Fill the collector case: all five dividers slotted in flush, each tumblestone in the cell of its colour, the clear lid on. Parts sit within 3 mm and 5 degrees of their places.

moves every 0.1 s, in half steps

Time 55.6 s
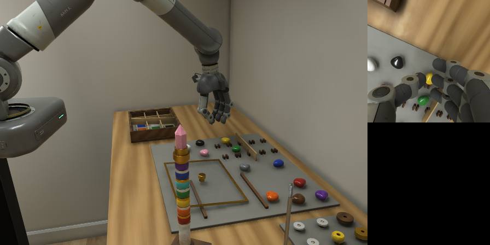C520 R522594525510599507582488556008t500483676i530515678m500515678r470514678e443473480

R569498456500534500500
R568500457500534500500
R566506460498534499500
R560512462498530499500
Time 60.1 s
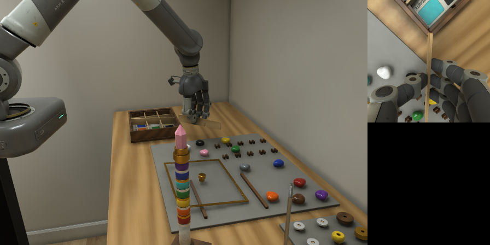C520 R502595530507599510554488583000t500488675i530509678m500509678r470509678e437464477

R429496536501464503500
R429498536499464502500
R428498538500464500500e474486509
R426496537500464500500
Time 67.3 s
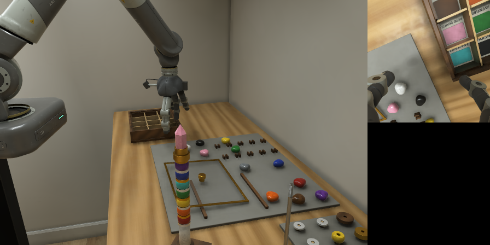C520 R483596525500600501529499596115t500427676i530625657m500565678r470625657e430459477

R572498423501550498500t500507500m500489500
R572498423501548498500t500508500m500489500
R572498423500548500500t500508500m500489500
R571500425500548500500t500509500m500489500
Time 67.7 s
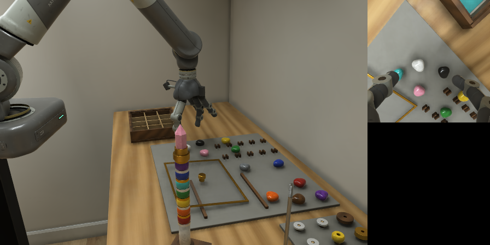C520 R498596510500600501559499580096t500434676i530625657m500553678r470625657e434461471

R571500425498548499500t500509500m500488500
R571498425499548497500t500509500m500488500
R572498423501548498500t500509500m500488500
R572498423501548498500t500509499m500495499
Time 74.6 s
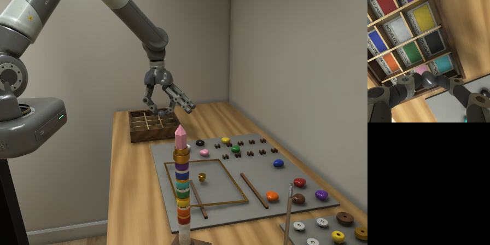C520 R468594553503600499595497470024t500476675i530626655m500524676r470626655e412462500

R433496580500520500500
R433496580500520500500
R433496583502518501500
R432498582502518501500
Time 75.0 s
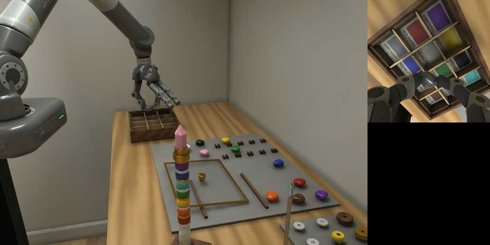C520 R453593572502600499590498456024t500476675i530626655m500524676r470626655e403465509

R433506580500520500500
R438518576500518500500
R455538554502514501500
R475552529502508501500
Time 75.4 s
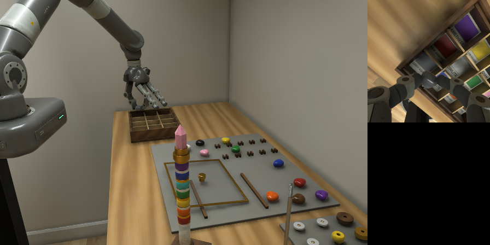C520 R441599586502600498583498445024t500476675i530626655m500524676r470626655e396472518

R490546510
R496532502
R500516500
hold
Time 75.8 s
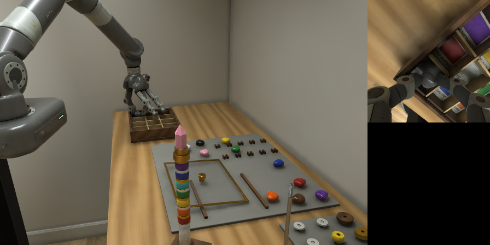C520 R440605587502600498583498444024t500476675i530626655m500524676r470626655e397477521

R501500498501500498500
hold
hold
hold
hold
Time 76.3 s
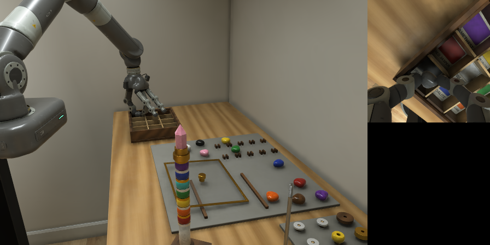C520 R440605587502600499583497444024t500476675i530626655m500524676r470626655e397476521

Rt500499501m500492498
Rt500499500m500499500
Rm500501500
Rt500502499m500501500
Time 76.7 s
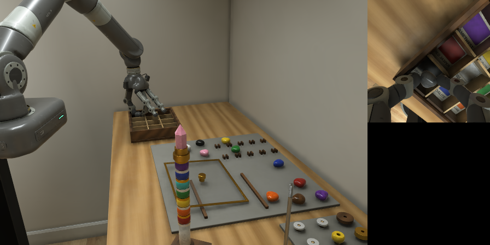C520 R440605587502600499583497444027t500474675i530626655m500524676r470626655e397476521

hold
Rt500499500
Rt500497501i500499501m500501501r500499501
hold
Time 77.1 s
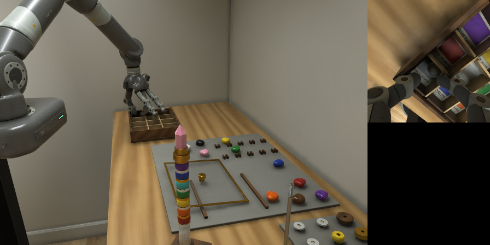C520 R440605587502600499583497444028t500474675i530626656m500525677r470626656e397476521

Rt500497501i500499501m500502502
Rr500499501
R501486498
R503464495t500498500
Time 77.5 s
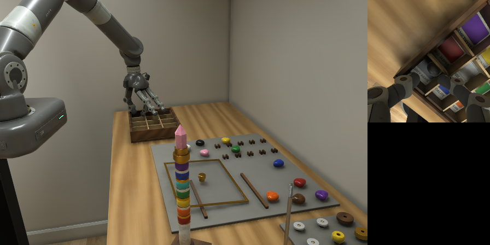C520 R441603586502600499583497445031t500472676i530625657m500526678r470625657e396476521

R515452474t500499500
R534454443
R552468424
R558486416
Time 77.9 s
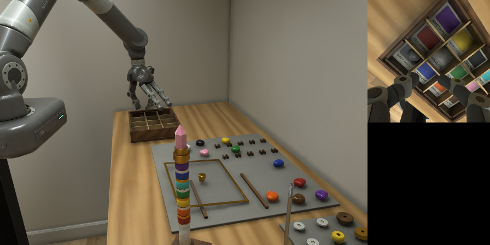C520 R448595576503600499583497444032t500471676i530625657m500526678r470625657e398467513

R557498410
R557500410
R560500410
R560500410
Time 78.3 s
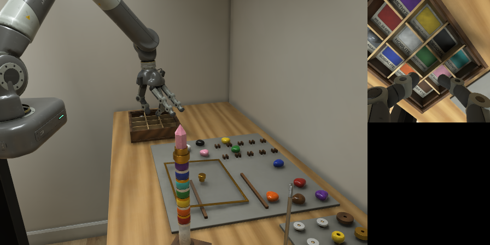C520 R460595556502600499583498445032t500471676i530625657m500526678r470625657e405462504

R558500412
R558500412e525490474
R558500412e525492474
R557500410e532494468
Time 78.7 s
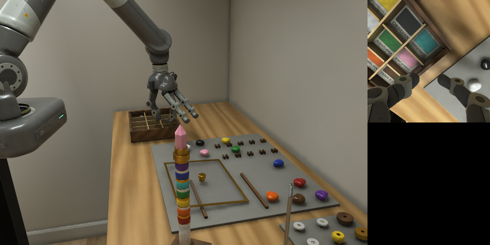C520 R475595533502600499583498445032t500471676i530625657m500526678r470625657e411459497

R560500410
R560500410
R557504413
R555510416
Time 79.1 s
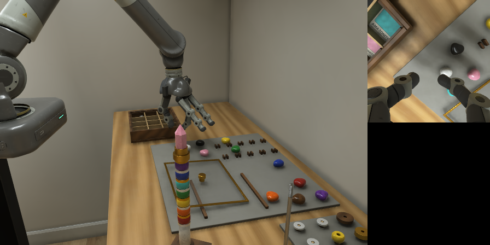C520 R488596513502600499583498445032t500471676i530625657m500526678r470625657e419458489

R544516433
R527524460
R512522482
hold
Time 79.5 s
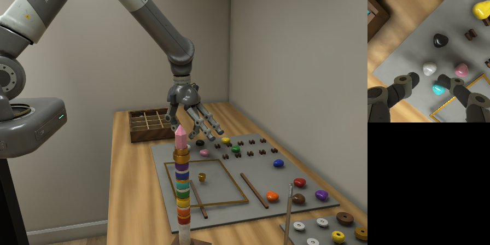C520 R494600505502600499583498445032t500471676i530625657m500526678r470625657e426461486

hold
R498500499
hold
R502504501500496500500t500494500m500506500
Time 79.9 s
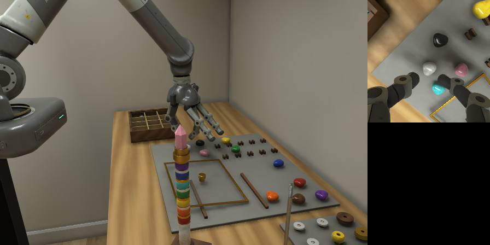C520 R494600505502600499583497445032t500471676i530625657m500527678r470625657e426461486

R504508501500488500500
R507524500500484500500
R507544500500484500500t500498500
R503550502500488500500
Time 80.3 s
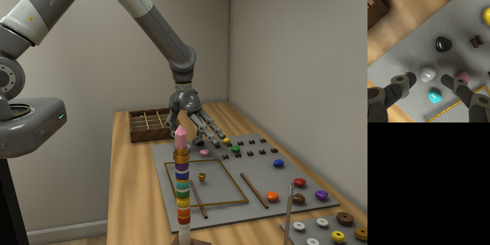C520 R495607506502600499589498455043t500466676i530625657m500532678r470625657e430464486

R502542501
R500526500
R498510499
hold
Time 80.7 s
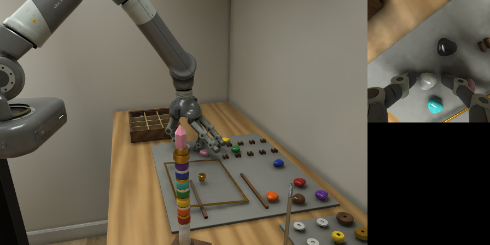C520 R495612506502600499590498456043t500466676i530625657m500532678r470625657e433467488

hold
R500500500
Rt500510500i500501499m500493501r500501499
Rm500486496
Rt500508500m500486496
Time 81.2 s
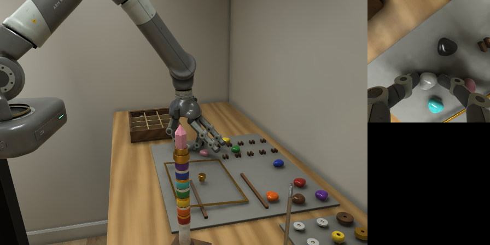C520 R495612506502600499590497456028t500473676i530626656m500524677r470626656e433467488

Rt500505500m500486496r500501499
Rt500506499m500487495
Rt500508499m500487495
Rt500511498
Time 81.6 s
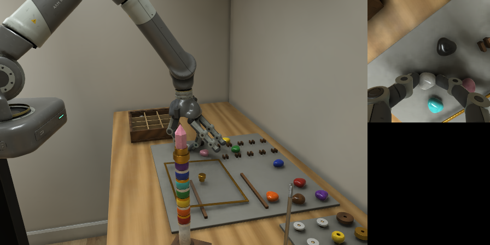C520 R495612506502600499590498456026t500472677i530626656m500521676r470626655e433467487

Rt500513497
Rt500515495
Rt500517494
hold
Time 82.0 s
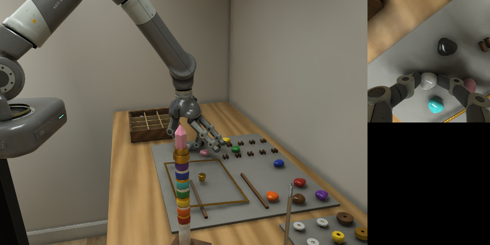C520 R495612506502600499590498456025t500476676i530626656m500524676r470626655e433467487

hold
hold
R500476500
R497452505
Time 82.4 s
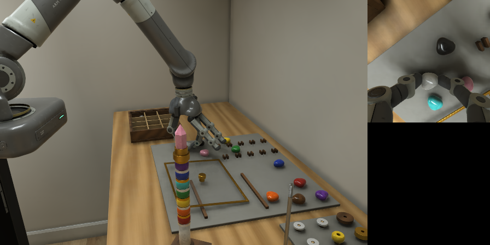C520 R495609506503600499590497456025t500477676i530626656m500525677r470626655e432466487

R484438527500502500500
R472438551
R462454573497504501500
R455472586499506502500
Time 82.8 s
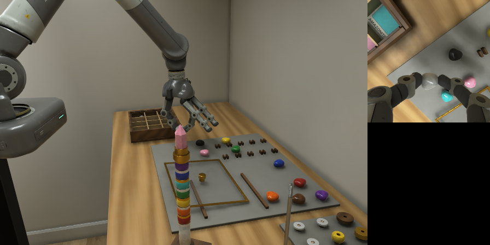C520 R489598516503600499589497454025t500477676i530626656m500525677r470626655e422460489

R452484591500504500500
R452490591500504500500
R452492591500504500500
R452492591500506500500
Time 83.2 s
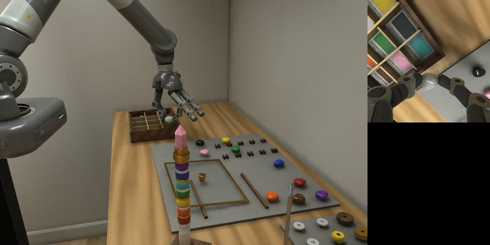C520 R477595539503600498587497450025t500477676i530626656m500525677r470626655e414461497

R452490591
R449488591502504501500
R450488590502506501500
R452490591
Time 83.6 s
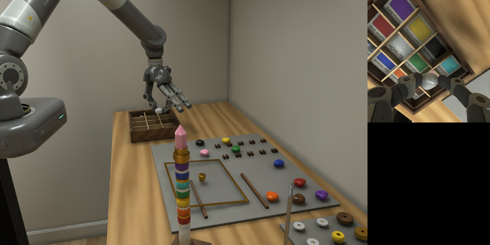C520 R466592560502600498584497446025t500477676i530626656m500525677r470626655e408464505

R453500589500504500500
R458512583500504500500
R470536554
R486552524502502501500
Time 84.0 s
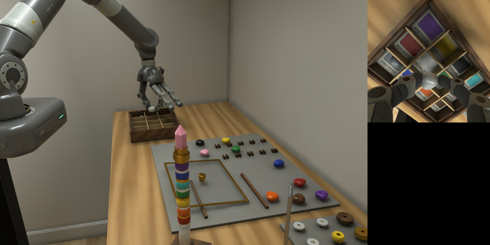C520 R458598575502600498583497445025t500477676i530626656m500525677r470626655e404471514

R497548508
R502532501
R498516499
hold
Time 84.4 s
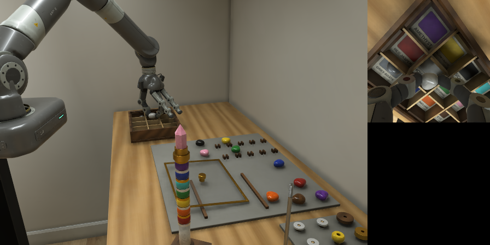C520 R458604575502600498583498444025t500477676i530626656m500525677r470626655e406475517

hold
hold
Rt500498500m500488496
Rt500499500m500496499
Rm500501500
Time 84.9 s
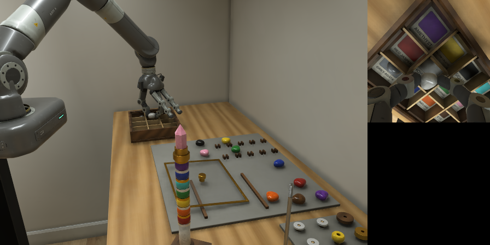C520 R458604575502600498583498444026t500475676i530626656m500524676r470626655e406474517

Rt500501499m500503500
hold
Rm500501500
Rt500496500
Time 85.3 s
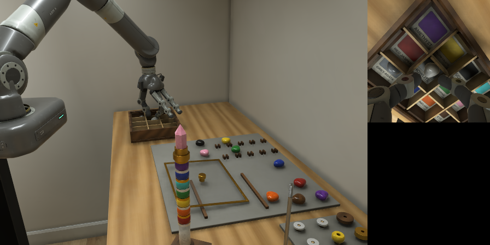C520 R458604575502600498583498444029t500475675i530626656m500527677r470626655e406474517

Ri500499501m500499501r500499501
Rm500499501
hold
Rm500500501r500499501
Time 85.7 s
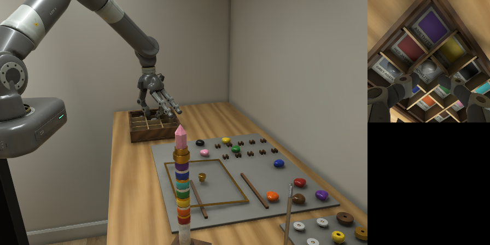C520 R458604575502600498583498444032t500471676i530625656m500526678r470626656e406474517

hold
hold
hold
hold
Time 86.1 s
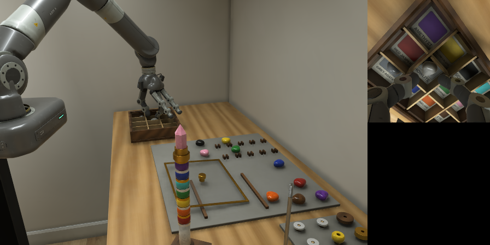C520 R458604575502600498583498444033t500471676i530625657m500527678r470625657e406474517

hold
hold
hold
hold
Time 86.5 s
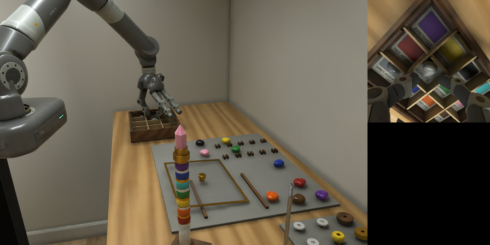C520 R458604575502600498583498444033t500471676i530625657m500527678r470625657e406474517

hold
hold
R504476498
R510454492500498500500
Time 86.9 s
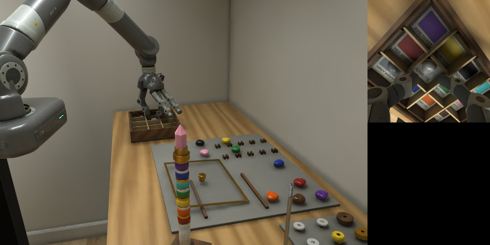C520 R458602575502600498583498444033t500471676i530625657m500527678r470625657e405473516

R534450472500492500500
R559462453500484500500
R576480443500480500500
R581496439500480500500
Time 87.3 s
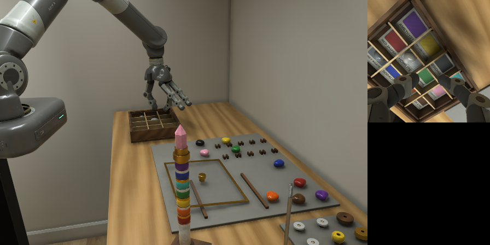C520 R470593566502600499588497453033t500471676i530625657m500527678r470625657e410469509

R583500436500480500500
R583502436500480500500
R582502437500480500500
R582502437500480500500
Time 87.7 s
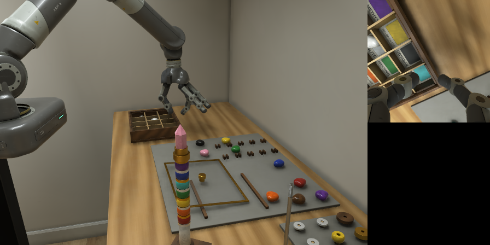C520 R488594552502600499595498468033t500471676i530625657m500527678r470625657e422470503

R583502436500480500500
R582504437500480500500
R582502437501480498500
R582502437501480498500
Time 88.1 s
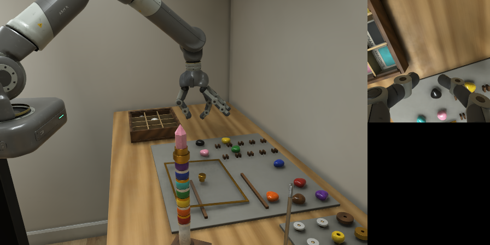C520 R507594538502600500599498484033t500471676i530625657m500527678r470625657e433473495

R582502437498480499500
R582504437498480499500
R577510441500480500500
R569514446501482498500
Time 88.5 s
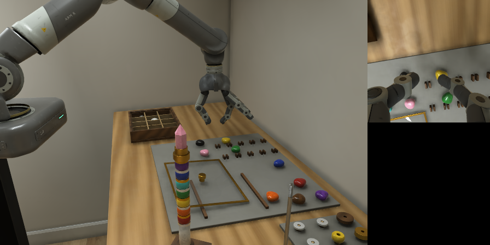C520 R525596524502600500600498500033t500471676i530625657m500527678r470625657e444480488

R548522462501488498500
R525524481
R509516494500498500500
hold
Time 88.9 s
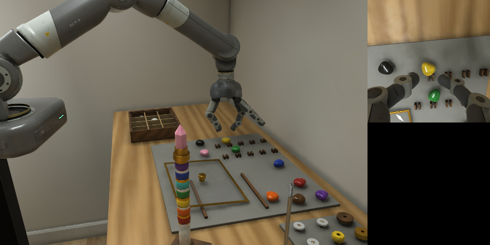C520 R532600519502600500600498506033t500471676i530625657m500527678r470625657e450485485

hold
R500502500501494498500t500496500m500504500
R501506498501484498500t500495500m500505500
R501510498500476500500
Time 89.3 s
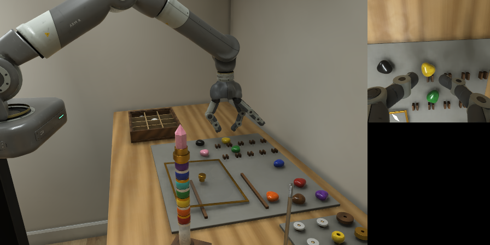C520 R532601519503600501599497510036t500469676i530625657m500528678r470625657e450485484

R503516499500470500500
R503532499500474500500
R501544498500482500500
R500542500
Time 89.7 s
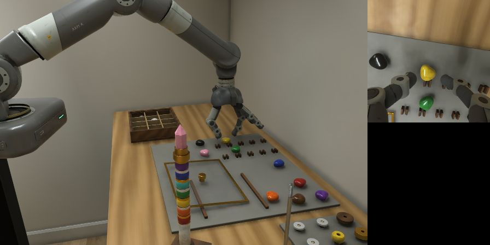C520 R533607518502600501595497531042t500466676i530625657m500531678r470625657e453489483

R500534500
R500518500
hold
R501500498
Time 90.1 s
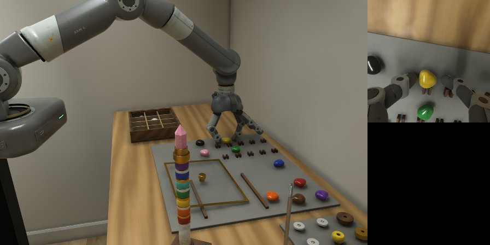C520 R533612518502600501595497531042t500466676i530625657m500532678r470625657e454491484

hold
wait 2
Rt500499500i500501499m500493501r500501499
Rt500503500m500486496
Rt500514500m500486496
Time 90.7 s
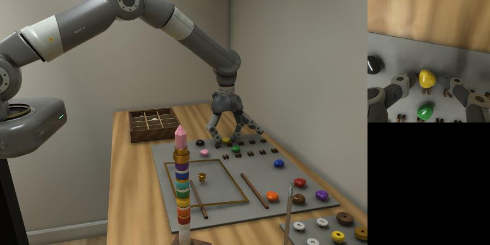C520 R533612518502600501595497531032t500467676i530626656m500522677r470626656e454491484

Rm500487496r500501499
Rt500511500m500487495
hold
hold
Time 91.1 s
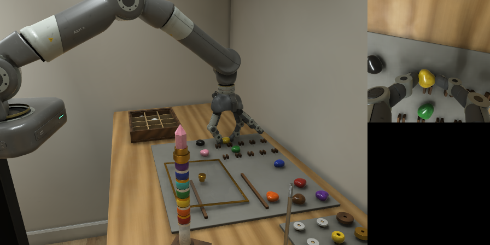C520 R533612518502600501595498531026t500471678i530626656m500520676r470626655e454491484

hold
hold
hold
Rm500488496
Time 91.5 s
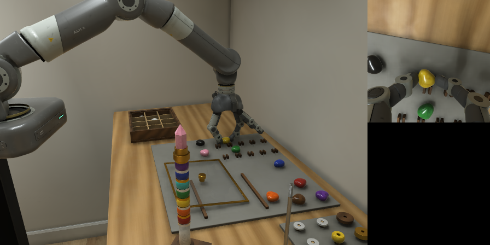C520 R533612518502600501595498531026t500471678i530626656m500520676r470626655e454491484

R500490500
R499466502498498499500
R485444514498494499500
R462434537501488498500
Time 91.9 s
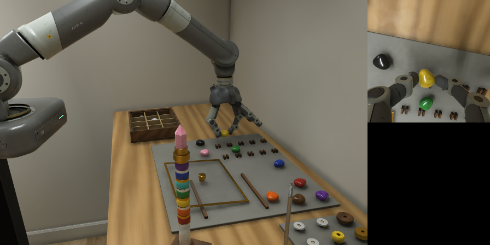C520 R530603521503600501594497534026t500471678i530626656m500520676r470626655e451487484

R443444558500482500500
R431464569499478502500
R425482574500478500500
R423490576500476500500
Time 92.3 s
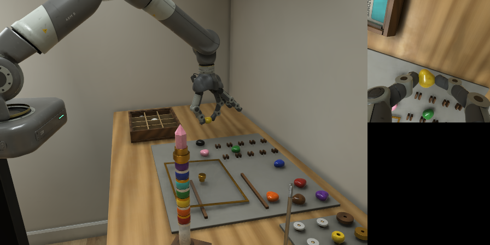C520 R515596536503600502587496550026t500471678i530626656m500520676r470626655e442477488

R423492576499476502500
R423494576499476502500
R422494578501476503500e463488533
R422492578502476501500e463490533
